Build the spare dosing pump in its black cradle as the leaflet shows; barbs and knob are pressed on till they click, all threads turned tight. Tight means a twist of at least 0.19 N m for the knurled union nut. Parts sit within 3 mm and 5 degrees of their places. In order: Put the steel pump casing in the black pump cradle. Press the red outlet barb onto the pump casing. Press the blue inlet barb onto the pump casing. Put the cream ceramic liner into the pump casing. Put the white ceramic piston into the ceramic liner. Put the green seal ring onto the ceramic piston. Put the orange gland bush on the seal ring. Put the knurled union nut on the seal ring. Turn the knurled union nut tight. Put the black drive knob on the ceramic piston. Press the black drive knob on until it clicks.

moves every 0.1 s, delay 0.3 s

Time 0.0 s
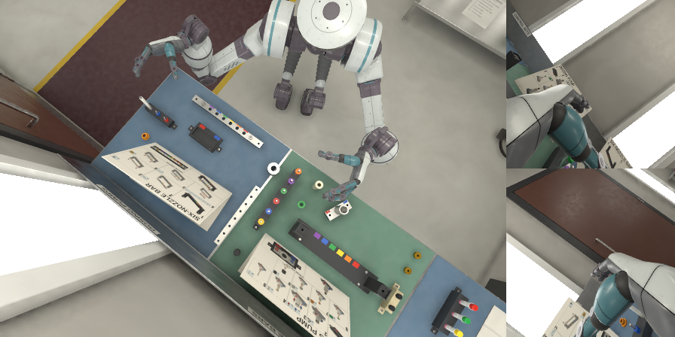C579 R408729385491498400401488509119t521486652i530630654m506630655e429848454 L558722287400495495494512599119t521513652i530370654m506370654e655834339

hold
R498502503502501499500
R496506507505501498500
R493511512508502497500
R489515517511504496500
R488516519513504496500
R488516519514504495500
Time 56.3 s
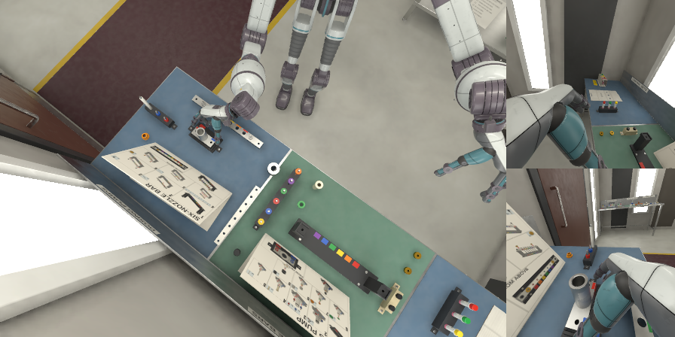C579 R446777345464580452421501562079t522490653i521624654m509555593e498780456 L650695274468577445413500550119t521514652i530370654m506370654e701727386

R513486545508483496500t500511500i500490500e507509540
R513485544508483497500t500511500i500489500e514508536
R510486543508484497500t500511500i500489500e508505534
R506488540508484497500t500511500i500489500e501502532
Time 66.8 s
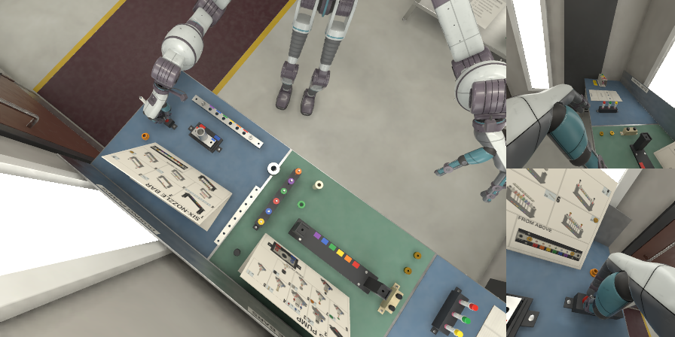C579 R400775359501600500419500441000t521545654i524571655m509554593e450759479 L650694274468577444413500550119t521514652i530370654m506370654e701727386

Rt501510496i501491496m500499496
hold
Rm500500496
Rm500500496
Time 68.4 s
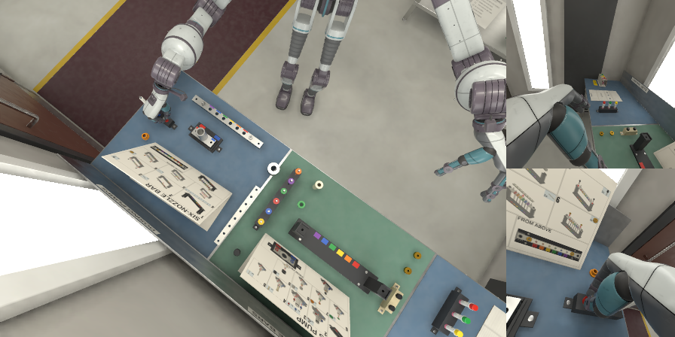C579 R400775359501600500419500441000t521548653i524570655m509555580e449759479 L650695274468577444413500550119t521514652i530370654m506370654e701727386

R533487492500494500500
R545496489500491500500
R548502488501491500500
R543503489501492500500
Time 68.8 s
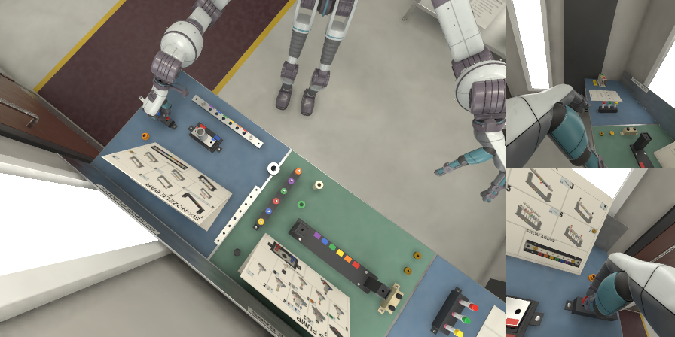C579 R405765358500600499421500439000t521548653i524570655m509556579e448757477 L650695274468577444413500550119t521514652i530370654m506370654e701727386

R533503491500493499500
R522503495500495499500
R510502498
R503501499
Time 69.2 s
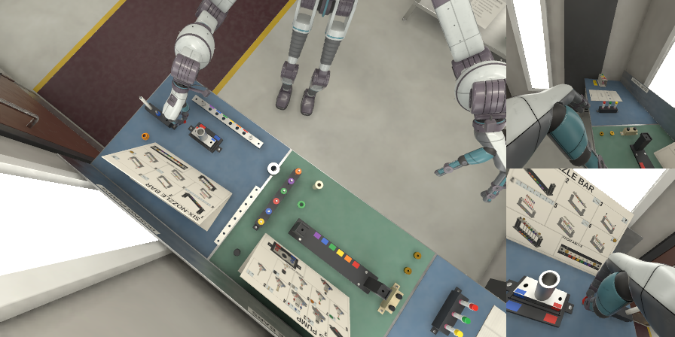C579 R425766353499600500429500429000t521548653i524570655m509556579e452760475 L650695274468577444413500550119t521514652i530370654m506370654e701727386

hold
hold
hold
hold
hold
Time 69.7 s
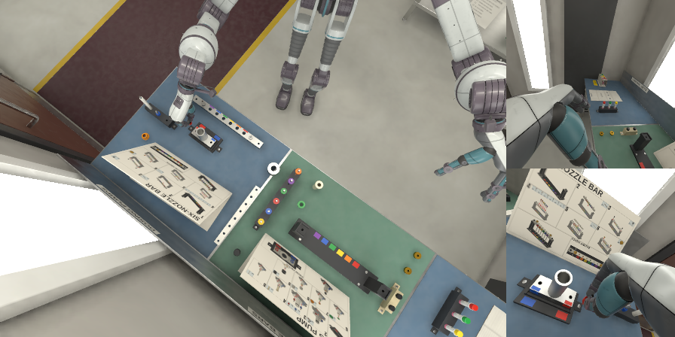C579 R429767352500600500432500427000t521548653i524570655m509556579e453761475 L650695274468577444413500550119t521514652i530370654m506370654e701727386

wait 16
Rt502508497
hold
hold
hold
hold
hold
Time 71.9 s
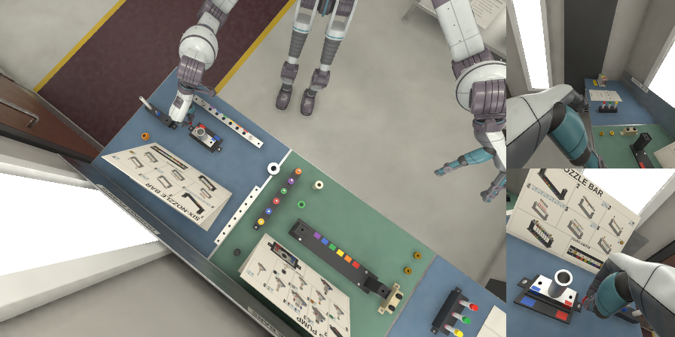C579 R429767352500600500432500427000t522547653i524570655m509556579e453761475 L650695274468577444413500550119t521514652i530370654m506370654e701727386

R507502493498500501500
R513504486497500502500
R514507485497500503500e506503494
R510508488
R506510493499500501500
R502510498
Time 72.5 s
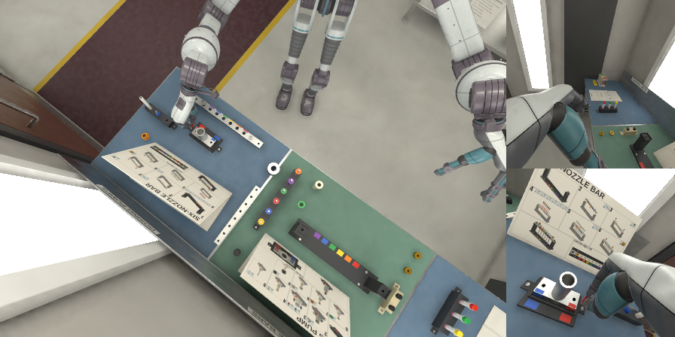C579 R431768349499600498432498427000t522547653i524570655m509556579e455763473 L650695274468577444413500550119t521514652i530370654m506370654e701727386

R500507501
hold
hold
hold
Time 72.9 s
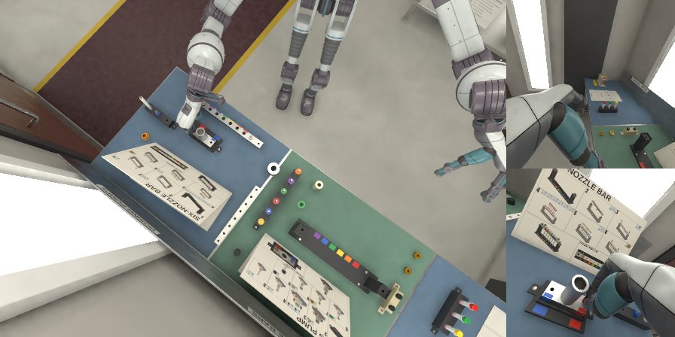C579 R434771345497600496432495427000t522547653i524570655m509556579e457764473 L650695274468577444413500550119t521514652i530370654m506370654e701727386

hold
hold
hold
hold
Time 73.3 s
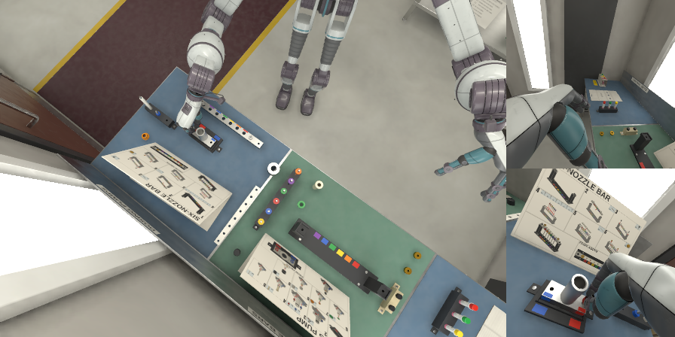C579 R434771346497600496432495427000t522547652i524570655m509556579e457764473 L650695274468577444413500550119t521514652i530370654m506370654e701727386

R500498500
R499491501
R493489507501499499500
R488490514502499498500
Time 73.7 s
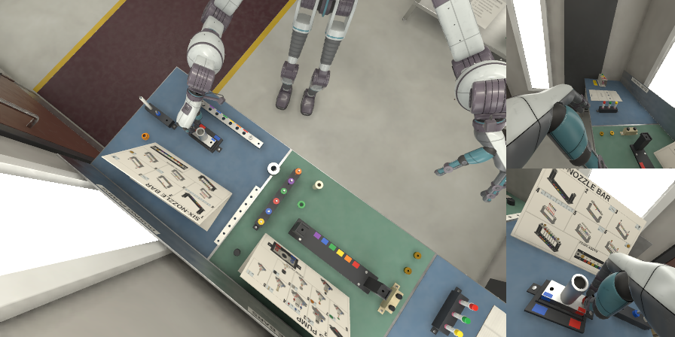C579 R434771346497600496432495427000t522547652i524570654m509556579e457764473 L650695274468577444413500550119t521514652i530370654m506370654e701727386

R488494515503500498500
R491496511503500498500
R495499506
R498500502
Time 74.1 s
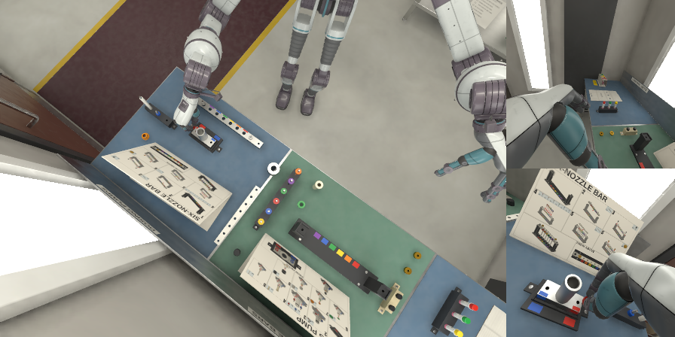C579 R432768349498600497432497427000t522547653i524570655m509556579e455762474 L650695274468577444413500550119t521514652i530370654m506370654e701727386

hold
hold
R500500501
hold
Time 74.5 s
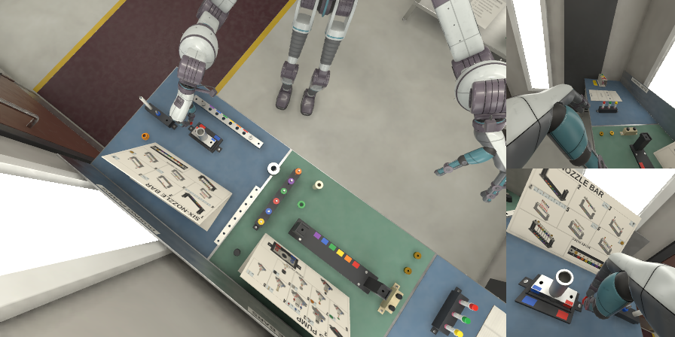C579 R429767352500600500432500427000t522547653i524570655m509556579e453761475 L650695274468577444413500550119t521514652i530370654m506370654e701727386

hold
hold
hold
hold
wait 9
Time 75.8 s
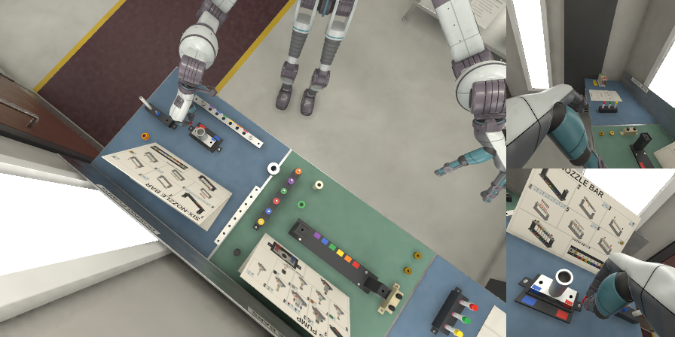C579 R429767352500600500432500427000t522547653i524570655m509556579e453761476 L650695274468577444413500550119t521514652i530370654m506370654e701727386

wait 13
R505502492500500501500
R511505484
R512507483500500501500
R510508486499500502500
R506510492
R501510498
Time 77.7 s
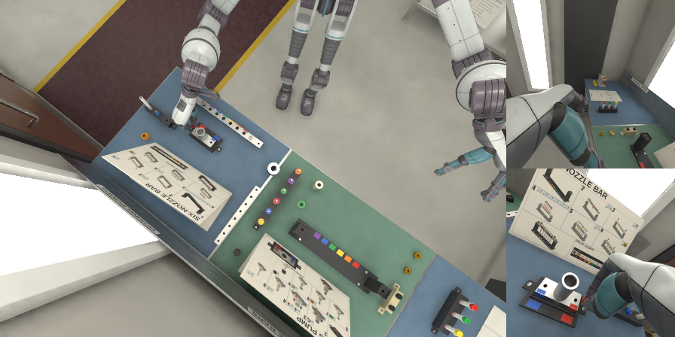C579 R432768348499600500432499427000t522547653i524570655m509556579e454761473 L650694274468577444413500550119t521514652i530370654m506370654e701727386

R500507501
hold
hold
hold
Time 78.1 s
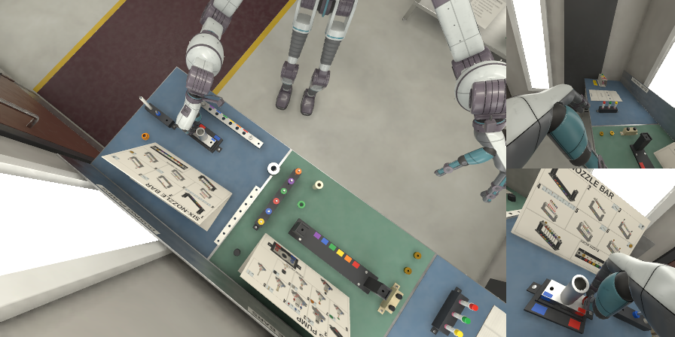C579 R434772345497600499432498427000t522547653i524570655m509556579e456763471 L650695274468577444413500550119t521514652i530370654m506370654e701727386

hold
hold
hold
hold
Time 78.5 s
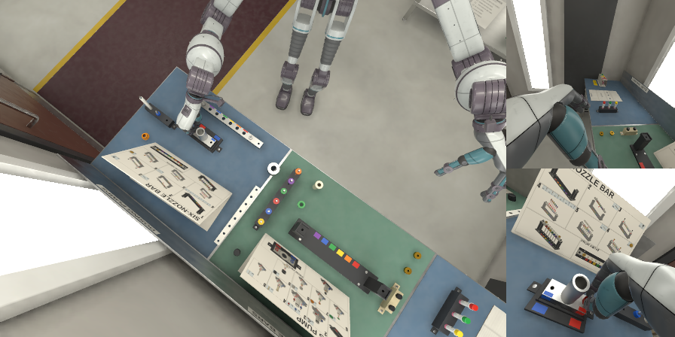C579 R434772345497600499432498427000t522547653i524570655m509556579e457763471 L650695274468577444413500550119t521514652i530370654m506370654e701727386

R500503500
R500505500t502508498i502490497
R500506500
R500505500
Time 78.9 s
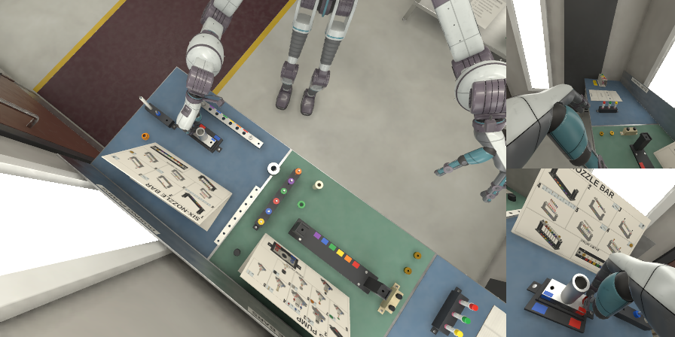C579 R434772345497600499432498427000t522547653i524570655m509556579e457763471 L650695274468577444413500550119t521514652i530370654m506370654e701727386

R500506500
R500508500
R500509500
R500511500
